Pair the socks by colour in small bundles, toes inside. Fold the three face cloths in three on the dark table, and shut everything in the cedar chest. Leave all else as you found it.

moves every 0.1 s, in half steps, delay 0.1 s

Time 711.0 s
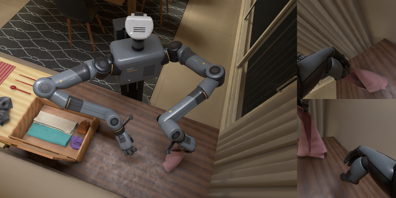C563 R497765314532595501525492404034t516522623i526572624m506572624r485572621e394689358 L567740303500600500403500523000t516458622i525441625m506442625r487448621e598680381

R518506512496500507500e528482473 L542534514502498511500
R518506512496500507500e531478472 L542534514502498508500m500510495
R518504512496498507500e535476473 L540534512502500508500t505474487
R518504512496498507500e535478473 L541534511503500509500
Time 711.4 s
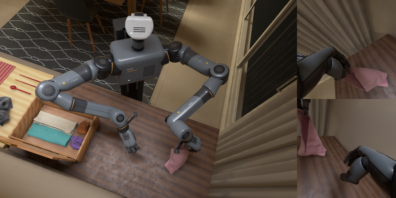C563 R501766316528596498526490404034t517522623i526572624m506572624r485572621e399685354 L574746305494600501402493521000t516458622i525441625m506442625r487449621e603683385

R518506512496500507500e535482473 L543532512503500509500
R518506512496500507500e538484472 L542532514502500508500e527524528
R521506512494500508500 L542532514500500510500
R523506513493498507500 L542532514502498511500
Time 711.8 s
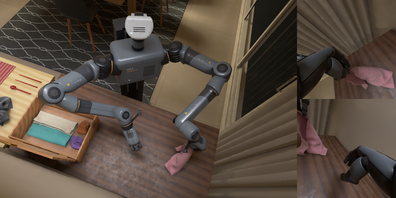C563 R505767319523597494527488405034t516522623i526572624m506572624r485572621e408681346 L584755308486599503403485521000t516458622i525442625m506442625r487449621e611688392

R523508513494498506500 L542532514502500508500
R523508513494498506500 L542532514502500508500
R524508514496500507500 L540530515502500508500
R524510514496500507500 L543530515503500509500
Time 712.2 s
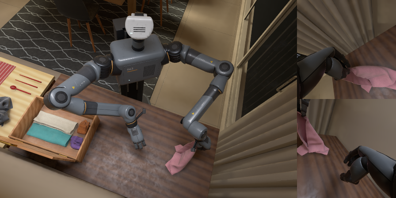C563 R510769322518598490529484406034t516522623i526572624m506572624r485572621e416682341 L593762311479598504405478520000t516458622i525442625m506442625r487449621e615691398

R527508513493498507500e548500475 L543532515503500509500
R527508513493498507500e550500476 L542532514500500510500
R527508513494500506500e551504479 L542530516500500510500
R527510513494502506500e551508479 L542530516503500509500
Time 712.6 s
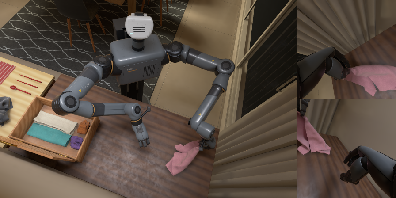C563 R515771324514598485530482406034t516522623i526572624m506572624r485572621e426682336 L602769315472596506406471520000t516458622i525442625m506442625r487449621e618693403

R529508515494502506500e554508481 L542530516503500509500
R529508515494502506500e554508484 L543528515502500511500
R528508512494502506500e551508486 L540526515502500511500
R527508511497500505500e546508490 L534522514502500508500
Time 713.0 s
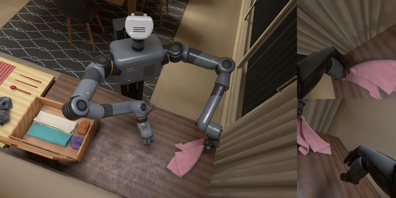C563 R521773327509598481530479407034t517522623i526572624m506572624r485572621e438684332 L611775318464593508409463520000t516458622i525442625m506442625r487449621e621695407

R520506509498500503500 L525516510501498506500
R511502505 L515510506
R503502502497500501500 L508504503499500502500
hold
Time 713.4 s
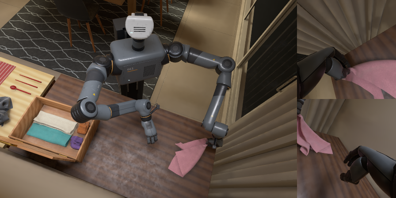C563 R525774329507598479530478407034t516522623i526572624m506572624r485572621e443685331 L615778320461592508410460519000t516458622i524442625m506442624r487449621e621696408

R499500502500500500500
hold
hold
hold
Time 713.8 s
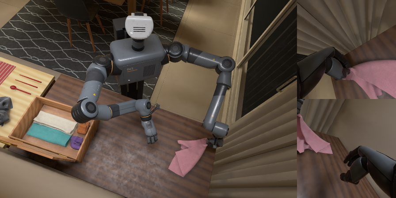C563 R525774329507597478530477407034t516522623i526572624m506572624r485572621e443685331 L616778320460591508411459519000t516458622i524442625m506442624r487449621e621696409

hold
hold
hold
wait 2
R504502493500498500500 L504504501502502501500
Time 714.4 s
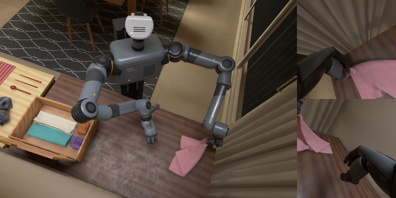C563 R525774329507597479530477407034t516522623i526572624m506572624r485572621e443685331 L616778320460591508411459519000t516458622i524442625m506442624r487449621e621696408

R508504484502494501500 L512510503502502504500
R515506474503488502500 L518520505501502506500
R519506465504484501500 L524526507501502506500
R522508460504482501500e495494504 L528530509501502506500
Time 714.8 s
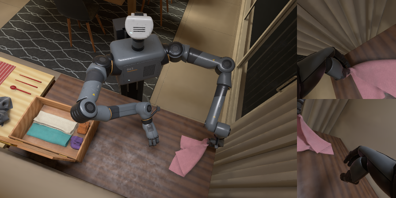C563 R527775325507598481536479409034t517522623i526572624m506572624r485572621e442685331 L619781321458590509412457520000t516458622i524442625m506442624r487449621e622697409

R525512459503480502500e497494501 L529534510501504506500
R528512459503478502500e504500501 L529534510501504506500
R528514459506480502500 L527536511502504504500
R527514460506480502500 L525536510502502504500
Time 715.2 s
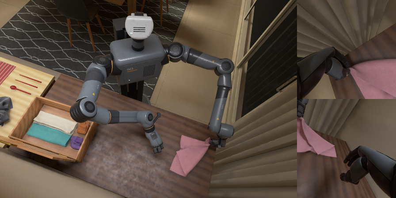C563 R534779315508599486551483416034t517522623i526572624m506572624r485572621e442685331 L625789323454588512415452522000t516458622i524442625m506442624r487449621e622701409

R527514463504480501500 L523536508501502503500
R528514466503480502500 L520534506501504503500
R525514471503482502500 L515530506e497510491
R519510479502488501500 L512522503499502502500
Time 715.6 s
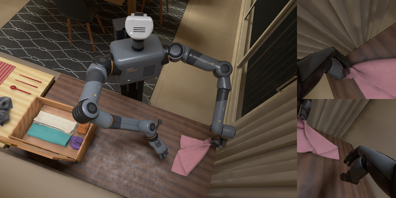C563 R540782307508599490564487424034t517522623i526572624m506572624r485572621e445687331 L630797325452587514417450523000t516458622i524442625m506442624r487449621e621705408

R513506485502492501500 L508514503t504474487m500510496
R513506485502490501500e513500499 L503506502t503482492i499514494m500507497r500497500
R515508481502488501500e516502498 Lt501497499i500504498m500501499r499493500
R519510479502488501500e518506498 Lt501508502i500497500m500497500r499490500
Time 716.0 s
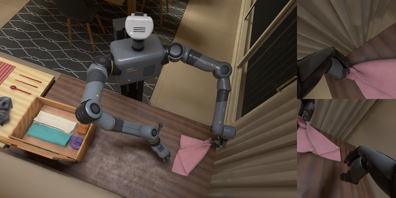C563 R543784304508599492569489429034t517522623i526572624m506572624r485572621e448687330 L631799325452587513417450524001t516459622i525441625m506442625r487446621e621705407

R521512480502488501500e518508498 L500498500i500499500m500499500r499494500
R519512479500488500500e523508498 Lt501513502i501493500m500494500r499492500
R519510479502488501500e520506499 Lt500505500i500498500m500498500r500498500
R519508479502488501500e520508499 Lt500507500i501494500m500494500r499494500
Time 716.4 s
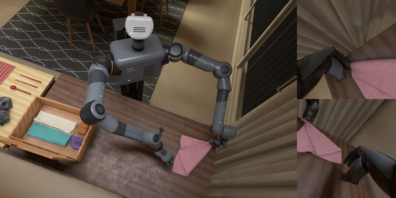C563 R547786300507600493575490435034t517522623i526572624m506572624r485572621e452688330 L631799325452587513417450524015t517469624i525437625m506438625r486437621e621705407

R518510481502488501500t500502500i500498500m500498500r500498500 L500496500t500501500i500499500m500499500r500499500
R515508486500490500500t501505500m500499500 L501488503499500497500t500506500i501494500m500494500r499494500
R509506490500494500500t500502500i500499500m500499500 L499480504498502492500m500495500
R511508491499494502500t500505500i500498500m500499500 L496468509496502488500
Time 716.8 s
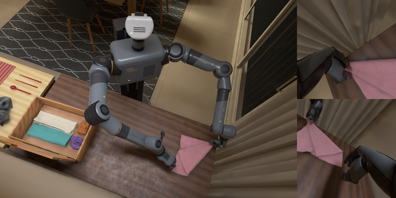C563 R551788296507600495580491441030t517525623i526570624m506570624r485570621e456690330 L631797326453588513416452524024t517474624i525433625m506433625r486433621e622705408

R512510489499492502500t500499500i500499500 L495458511494502484500r500498500
R513512487502492501500t500498500 L495456514493504481500
R513512487502492501500i500501500 L489458512493504481500
R513510487500494500500 L483464510493504481500
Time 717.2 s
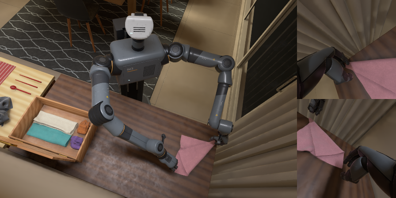C563 R554791294506600496583493445029t517524623i526569624m506570624r485570621e460691330 L630788328466593510411464528029t517476624i526430625m506430625r485430621e624699414

R511508491500496500500 L475470512495504482500
R508508491502496501500 L458472515495506482500
R508506491501494503500 L443474520495506482500
R507506493 L434478526494506484500
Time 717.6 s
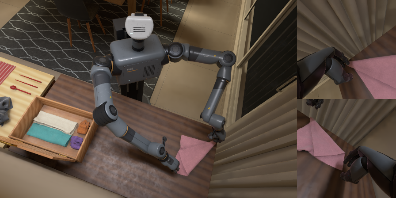C563 R556793291505600497586494449030t517523623i526570624m506570624r485570621e466693331 L622781331481598507408480533029t517476624i526430625m506430625r485430621e625695420

R507504493500498500500 L429482527493506486500e500488510
R506506494500498500500 L428488524495504487500
R504506493500498500500 L432492519496504488500
R504506493500498500500 L438502516498502489500
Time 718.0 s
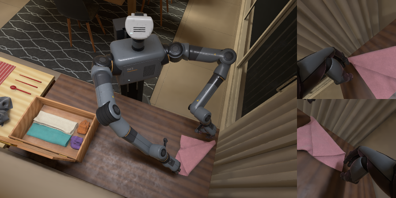C563 R557794290505600497587495451030t517523623i526570624m506570624r485570621e468694332 L607778336493600502408492537029t517476624i526430625m506430625r485430621e625694421

R506506494500498500500 L445510514497500491500
R507506497500498500500 L448520509497500493500
R505506496500498500500 L451530505497500493500
R505506496 L450542502498500492500
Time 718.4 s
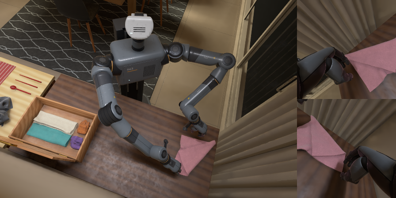C563 R559796289505600498588495452030t517523623i526570624m506570624r485570621e470695332 L596782338499600500407499538029t517476624i526430625m506430625r485430621e624698414

R505506496 L451550501497500493500e485532451
R503504495 L458550498496500495500
R502504497 L463548497498500496500
R502502501500498500500 L472538498499500497500
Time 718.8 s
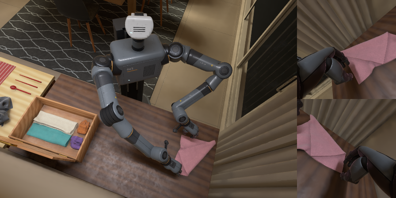C563 R560797288505600498588495452030t517523623i526570624m506570624r485570621e472697332 L587793337504600498407504537029t517476624i526430625m506430625r485430621e620706405

R502500501 L481526499
L493514500
R500500500
hold
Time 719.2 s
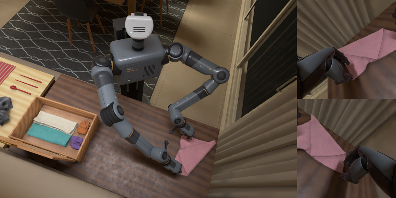C563 R560797288505600498588495453030t517523623i526570624m506570624r485570621e472697332 L585796337505600498407505537029t517476624i526430625m506430625r485430621e619709402

hold
R503504499500498500500 L498504499
R507508500500496500500 L498508499500498500500
R510512500500494500500 L500514500500494500500
R512516496500492500500 L501518498500494500500
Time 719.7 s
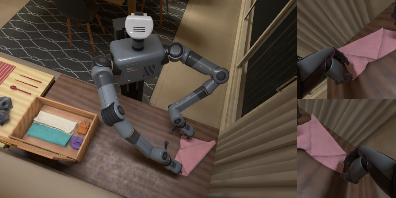C563 R561798288505600498589495455030t517523623i526570624m506570624r485570621e474699333 L584798337504600498407505536029t517476624i526430625m506430625r485430621e618710401

R514522497500490500500 L499524497500494500500
R513524499500490500500 L498526499500494500500
R510524500500492500500 L500526500500494500500e490512486
R508524498498494499500 L501526498
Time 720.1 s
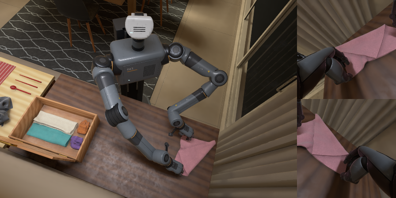C563 R563802288505600499592495461030t517523623i526570624m506570624r485570621e477703334 L584802337505600498406505532029t517476624i526430625m506430625r485430621e617713400

R506524499 L501524498500496500500
R506520499500498500500 L500520500
R504516501 L500516500
R500510500 L502510501
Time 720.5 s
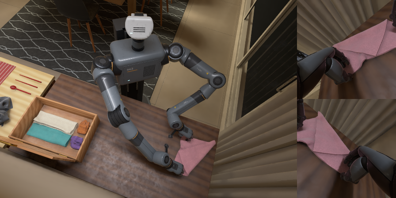C563 R565808287505600498593495464030t517523623i526570624m506570624r485570621e479709335 L585807336505600499405505530029t517476624i526430625m506430625r485430621e615716398

L502506501
Li500499500
Lm500499500
hold
